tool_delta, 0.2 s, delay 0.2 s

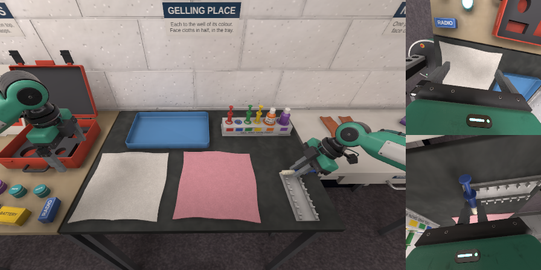R 327 545 376, -47 88 1, 4 3 -100, 16. L -393 420 359, 0 100 0, -1 0 100, 110. Base. Head 0 44. Camera 1386, 0 70 72, 100 0 0

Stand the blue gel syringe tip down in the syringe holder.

R474471488507519476496 L500500500500500500500 E500500
